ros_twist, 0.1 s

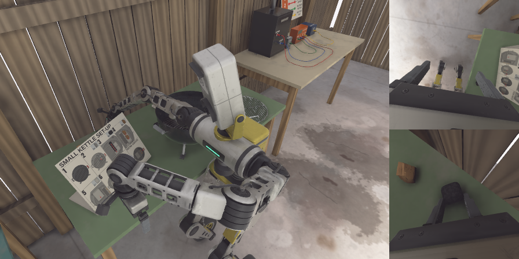R 271 -804 765, 50 -31 -81, -53 -85 0, 45. L 465 33 1092, 0 0 -100, 0 -100 0, 110. Base. Camera 592 461 1773, -49 -59 -64, -76 65 0

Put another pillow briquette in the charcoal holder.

right_twist: {linear: {x: 0.000, y: 0.081, z: 0.180}, angular: {x: 0.27, y: 0.27, z: -0.05}}
right_gripper: {position: 0.035}
left_twist: {linear: {x: 0.000, y: 0.000, z: 0.000}, angular: {x: 0.00, y: 0.00, z: 0.00}}
left_gripper: {position: 0.110}
cmd_vel: {linear: {x: 0.000, y: 0.000}, angular: {z: 0.00}}
